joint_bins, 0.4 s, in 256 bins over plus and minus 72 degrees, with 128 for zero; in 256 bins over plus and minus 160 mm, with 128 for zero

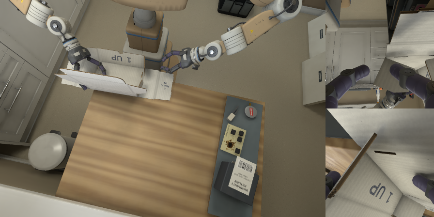R joints 55 49 -82 116 -21 -31 -43, 437 -119 864, 55 55 -62, -83 42 -36, 94, tips 0 -59 146, 0 51 145. L joints 43 67 -64 121 -42 10 -44, 292 166 879, 5 -79 -61, 100 6 1, 26, tips 0 21 146, 0 -21 147. Torso joints 492. Base. Camera 703 215 1547, -28 -2 -96, -21 98 5

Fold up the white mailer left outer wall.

128 128 128 128 128 128 128 187 128 128 128 128 128 128 106 151 127 122 158 146 126 52 128 128 128 128 128 128 128 128 128 128
